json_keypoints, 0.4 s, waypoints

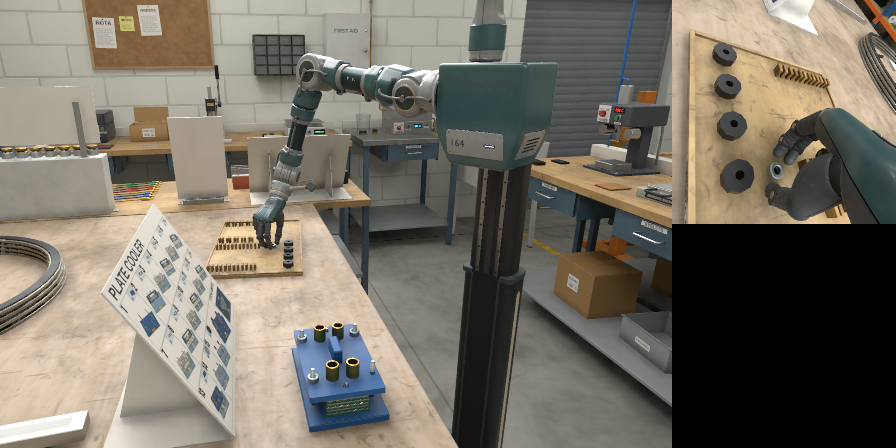R 215 -571 24, 2 1 -100, 97 24 3, 27, tips 15 26 124, 24 68 125, 7 67 125, -10 40 66, -21 39 59. Base. Camera 1042 529 545, -67 -67 -32, -71 71 0
{"arm": {"points": [211.7, -572.2, 144.1, 191.9, -576.7, 23.5, 237.3, -565.5, 24.7], "thumb": [14.9, 25.8, 124.1], "index": [23.8, 67.7, 124.9], "middle": [6.6, 67.4, 124.9], "ring": [-10.2, 40.0, 65.7], "little": [-21.5, 38.8, 59.2]}, "base": [0.0, 0.0, 0.000]}

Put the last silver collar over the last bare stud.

{"arm": {"points": [211.7, -572.4, 143.6, 198.3, -575.4, 23.2, 230.9, -567.3, 24.1], "thumb": [14.9, 32.8, 124.3], "index": [23.8, 60.9, 125.0], "middle": [6.6, 60.2, 124.9], "ring": [-10.3, 39.9, 65.7], "little": [-21.2, 38.9, 59.2]}}
